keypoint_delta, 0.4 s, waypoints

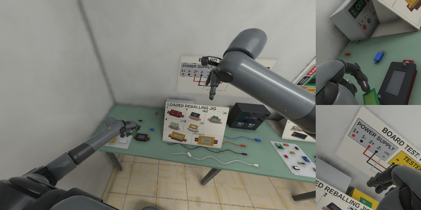R 242 267 414, 0 100 0, 29 0 96, 96, tips 17 -13 122, 29 106 123, 6 107 125, -18 107 121. L -186 690 474, 0 100 2, -69 1 -72, 25, tips 17 -18 108, 27 -75 109, 6 -44 67, -13 -41 60. Base. Camera 742, 0 66 75, 100 0 0

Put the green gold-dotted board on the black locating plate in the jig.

R500500500 L522501497507501517498501480t501497499i500504499m500500500r500500500 B500500500
